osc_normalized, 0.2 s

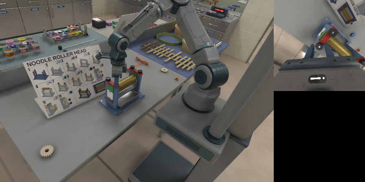R 429 211 192, 0 0 -100, 70 -72 0, 36. Base. Camera -50 713 717, 44 -64 -63, -76 -64 12

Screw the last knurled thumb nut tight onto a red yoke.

[0.002, 0.000, 0.002, 0.000, -0.001, 0.470, 0.34, 0.000, 0.000, 0.000]
